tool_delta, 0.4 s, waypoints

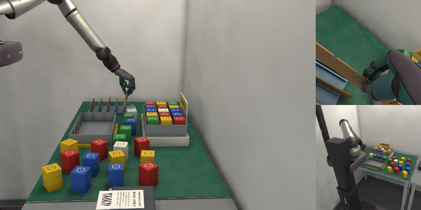R -151 399 1503, 2 100 -1, 100 -2 8, 0, tips 15 40 124, 24 54 125, 7 53 126, -10 40 60, -21 40 54. Base. Camera 520, 1 29 96, 100 -3 0

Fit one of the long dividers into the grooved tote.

R401457501502501500500t501510497i499496498m499496498r500501497l500501498 B500500500
